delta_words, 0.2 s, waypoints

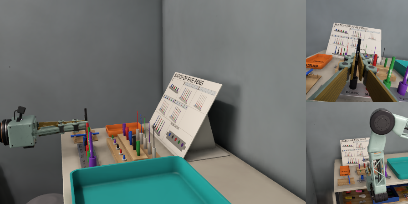R -266 309 1047, 95 0 30, 30 0 -95, 8. Camera 1223, 0 21 98, 100 1 0

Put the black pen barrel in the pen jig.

R down 10 tipaway 0 close 8
